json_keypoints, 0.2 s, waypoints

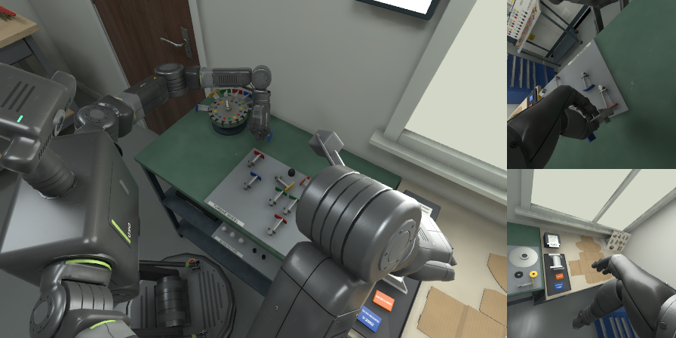R 501 -286 541, 0 0 -100, 100 0 0, 96, tips 15 -12 123, 21 106 124, 4 106 125, -13 107 122, -28 104 102. L 491 364 123, 31 8 -95, 56 79 25, 1, tips 15 -38 124, 23 -53 126, 6 -54 125, -10 -43 56, -22 -42 51. Base. Camera 299 -385 943, 12 58 -80, 98 -22 -1
{"right": {"points": [501.3, -286.0, 661.3, 443.4, -286.0, 541.2, 559.4, -286.0, 541.3], "thumb": [14.9, -12.0, 123.1], "index": [21.1, 105.6, 124.2], "middle": [3.9, 106.3, 125.3], "ring": [-12.6, 106.7, 121.6], "little": [-28.2, 104.4, 102.2]}, "left": {"points": [453.5, 354.6, 236.6, 496.9, 372.3, 125.7, 485.1, 355.8, 120.4], "thumb": [14.6, -37.9, 124.3], "index": [23.1, -53.3, 125.8], "middle": [6.1, -54.4, 125.0], "ring": [-9.7, -42.6, 55.9], "little": [-22.0, -41.8, 50.6]}, "base": [0.0, 0.0, 0.000]}

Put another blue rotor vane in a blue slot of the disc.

{"right": {"points": [501.6, -286.1, 661.2, 443.5, -285.9, 541.3, 559.5, -286.0, 541.2]}, "left": {"points": [452.2, 417.7, 237.2, 494.3, 438.5, 126.3, 484.0, 422.1, 121.1], "thumb": [16.2, -53.4, 118.7], "index": [21.3, -44.6, 122.5], "middle": [5.3, -48.5, 122.1], "ring": [-9.8, -42.7, 55.7], "little": [-21.7, -41.8, 50.5]}}
